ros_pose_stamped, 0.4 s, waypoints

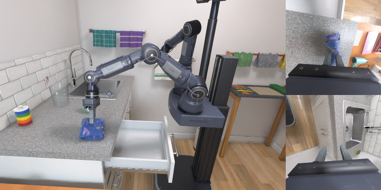R 312 -330 1144, 58 1 -82, 82 1 58, 45. L 614 380 997, -2 28 -96, -2 96 28, 13. Base. Camera 327 1079 1451, 4 -92 -39, -100 -6 3
right_pose: {position: {x: 0.3116, y: -0.3298, z: 1.1443}, orientation: {x: 0.669, y: 0.679, z: 0.215, w: 0.213}}
right_gripper: {position: 0.0451}
left_pose: {position: {x: 0.6142, y: 0.3802, z: 0.9965}, orientation: {x: 0.013, y: -0.990, z: -0.140, w: 0.006}}
left_gripper: {position: 0.0133}
base: {forward: 0.0000, left: 0.0000, turn_left: 0.000}

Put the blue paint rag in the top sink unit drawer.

right_pose: {position: {x: 0.3114, y: -0.3298, z: 1.1443}, orientation: {x: 0.669, y: 0.679, z: 0.215, w: 0.213}}
left_pose: {position: {x: 0.5939, y: 0.3935, z: 1.0357}, orientation: {x: 0.013, y: -0.990, z: -0.141, w: 0.006}}
left_gripper: {position: 0.0094}
base: {forward: 0.0002, left: 0.0000, turn_left: -0.001}
